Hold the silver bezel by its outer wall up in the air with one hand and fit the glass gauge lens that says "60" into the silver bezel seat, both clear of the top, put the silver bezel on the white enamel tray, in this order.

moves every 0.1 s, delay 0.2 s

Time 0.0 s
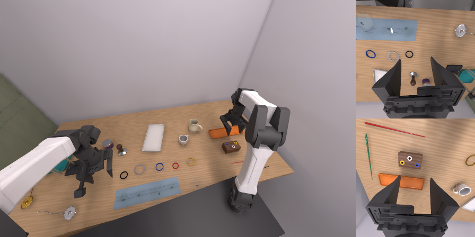C544 R585642361501600501405501470075 L417641295500600500405500470075

hold
R493500497499501500500 L504505505500498500500
R481501493497502501500 L510512512500496500500
R467502487496503502500 L518521520500493500500
R454502483494504502500 L526530528500491500500
R447502480493505502500 L530535534500489500500
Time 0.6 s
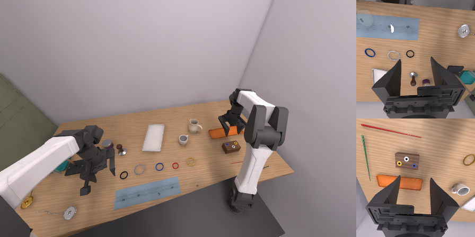C544 R579643359500600497404499472075 L421646299501600500406501465075

R445502479493506502500 L532535536500488501500
R446502478493506503500 L531535535500488501500
R444501479493506503500 L531536533500489500500
R444502480493506502500 L527536528500490500500
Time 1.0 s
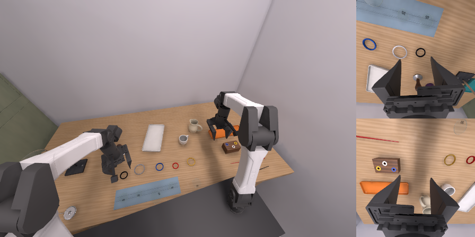C544 R554644350495599486402493481075 L435661315500600500414500449075

R444502479493506502500 L523535522500491500500
R444504478492506502500 L517531515500493500500
R445505477491506502500 L509525508
R444506477491506502500 L504517505500498500500
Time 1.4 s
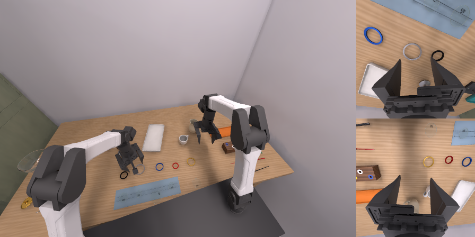C544 R532645342491597478401488490075 L443674323500600500420500440075

R444505479491506503500 L502509503
R444504480492505503500
R444504480492505503500
R444504479493506502500
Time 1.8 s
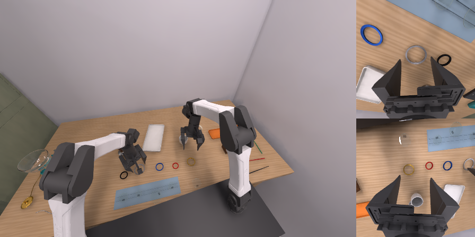C544 R513647335486594469401484498075 L443677323500600500421501439075

R444504479492506502500
R447504480493506502500
R452503483493505502500
R461502486495504502500
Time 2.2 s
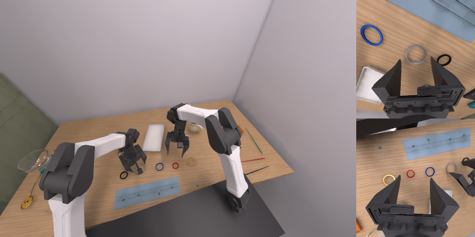C544 R491648327480590461402481507075 L443677323500600500421500439075

R469502490496503502500
R481502493
hold
R497501499499500500500
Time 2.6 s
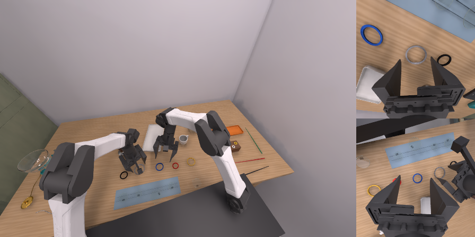C544 R480649322476587457403480513075 L443677323500600500421500439075

hold
hold
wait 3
L499505501
L497509501499500498500
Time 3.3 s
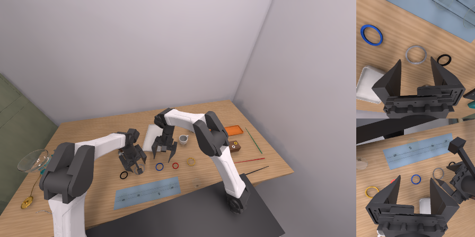C544 R479649322476587457403480513075 L443677323500600500421500439075

L497514502499500497500
L496516502
L497516501499500499500
L499515499499500499500
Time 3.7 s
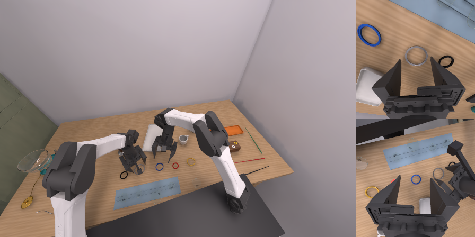C544 R479649322476587457403480513075 L442681325503600500421502439075

L502512498
L503509498
hold
hold
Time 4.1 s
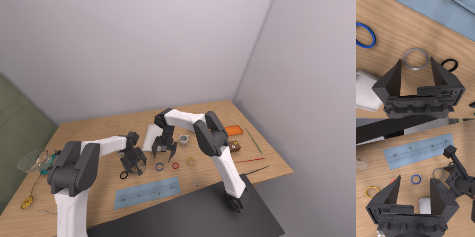C544 R479649322476587457403480513075 L442685324504600500421503439075

L501502499
L501502499499500500485
hold
L501502500
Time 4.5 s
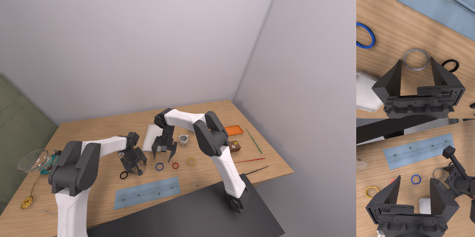C544 R479649322476587457403480513075 L442685324503600499421502439064

hold
L501502500500500499494
hold
hold
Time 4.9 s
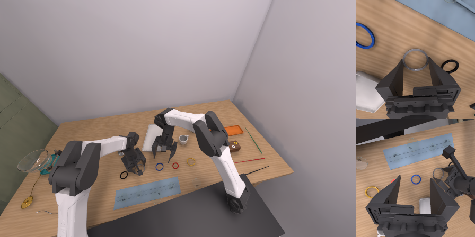C544 R479649322476587457403480513075 L442685324504600499421502439064

R496502498496502501500 L501491499
R492502497492504502500 L501478498
R489503494488506503500 L503463494500499500500
R488503494485508503500 L503452492501497500500
R487504494484509504500 L505446489502496500500
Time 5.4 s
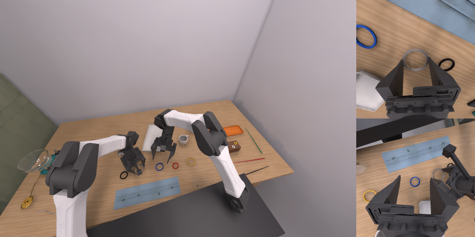C544 R476649320471581449404479521075 L442676322503600497422501438064

R486504494483510504500 L506445485502496501500
R487504494483509504500 L505448482501496501500
R487504494483509504500 L505450480500496501500
R487505494482509504500 L511454481500495501500
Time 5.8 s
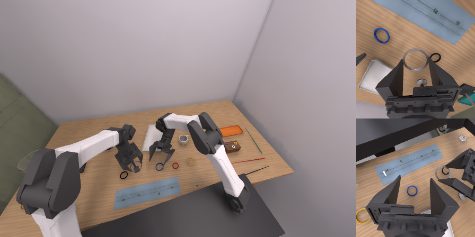C544 R471650318461568438409480535075 L444658317502600500425502434064

R487505495482510503500 L519460484501494501500
R487505496483510503500 L526474490501494501500
R487505496483510504500 L528488496501495501500
R487505495483509504500 L522500502500497501500
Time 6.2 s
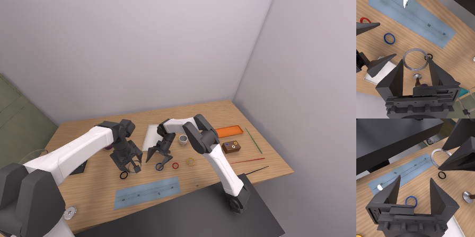C544 R465652315448547429416487552075 L452643310501600500430500428064

R487505493483509504500 L514506505500498501500
R488504494484508503500 L508506504
R490504495486507502500 L503503502
R492503497489505502500
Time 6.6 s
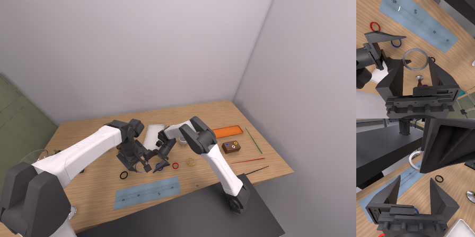C544 R461653314439531427423494563075 L457645312500600500432500427064

R495503497492504502500
hold
hold
R500498499499500500500
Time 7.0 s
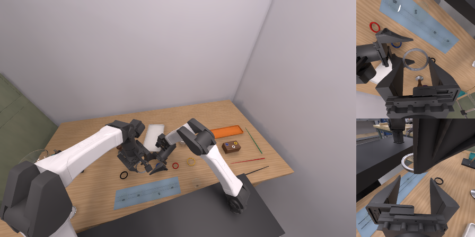C544 R458654313434521428427499568075 L457645312500600499432500427064

hold
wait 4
L501503503500499498500
L501507504500499497500
L503512503500500495500
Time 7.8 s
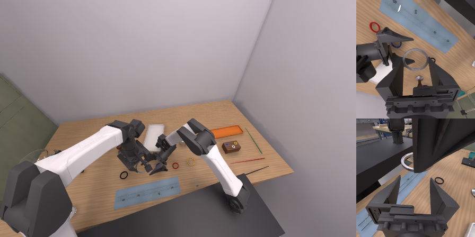C544 R458655313433521428427500568075 L457645312501600499433500426064

L504514503499500494500
L504516502499500494500
L505517502499500495500
L505516500
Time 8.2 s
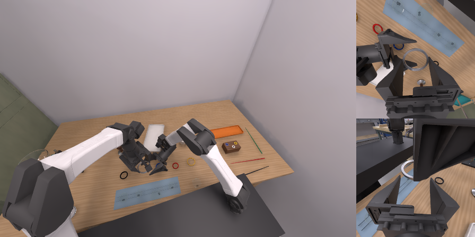C544 R458655313433521428427500568075 L459651313509600499433505426064

L505514500500500498500
L502510500500500499500
L502507500
L502504500
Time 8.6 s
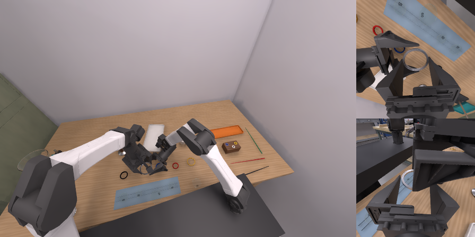C544 R458655313433521428427500568075 L460656313511599499433506426064

hold
hold
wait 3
R500497499499499501484
hold
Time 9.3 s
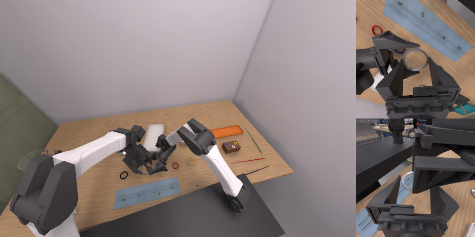C544 R458655313433521428427500568075 L461656314511599499433507426064

hold
R499499499500500500500
hold
R500499499500500500492
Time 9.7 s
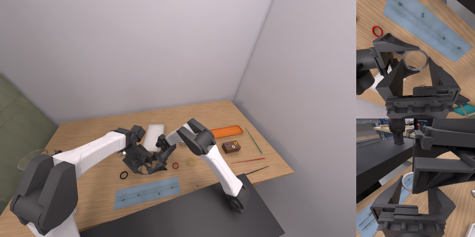C544 R458654313434521428426500568064 L461656313511599499433506426064

hold
hold
L501501499500500500511
hold
hold
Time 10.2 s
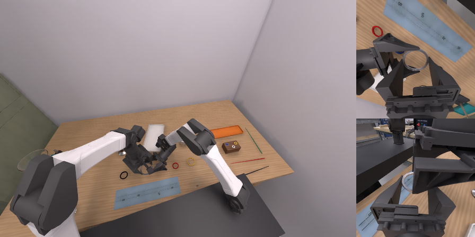C544 R458654313434521428426500568064 L461656313511599499433507426072

L501501500
L501497498
L502489494499502500500
R505499502500502500500 L504485484498505500500
R516499506500505500500 L507487471498509499500
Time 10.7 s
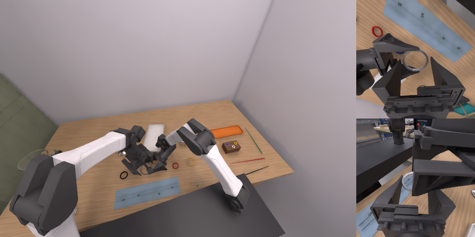C544 R459654313434521428427500568064 L461655311510599497432505427075

R528498511500509500500 L510498463498513499500
R540497520500514501500 L513513463497514500500
R544496524501516501500 L516528468496514500500
R543496522500515501500 L519538472496514500500
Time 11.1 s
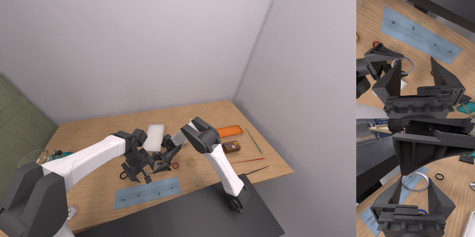C544 R471655319424521439437501578064 L465656298510599492420503440075

R536496517500512501500 L519542476496513500500
R527497511500508501500 L515540480497510500500
R517496507500505501500 L510534484497508500500
R508496504 L506526489498505501500
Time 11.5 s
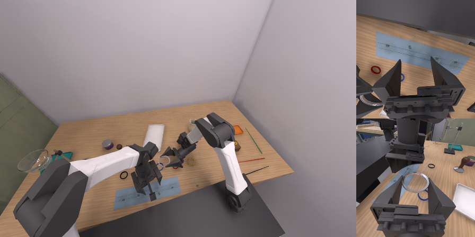C544 R483655325416522450449500586064 L472670291509599487412501452075

L503518494499503501500
L501509497499502500500
R500496501 L500504498
hold
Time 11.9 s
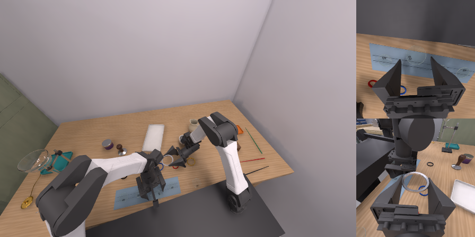C544 R485655326415522452451501587064 L473677288508599485410500456075

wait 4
L500505499501503500500
L499508499502507499500
L498511498503509499500
L499513497504510498500
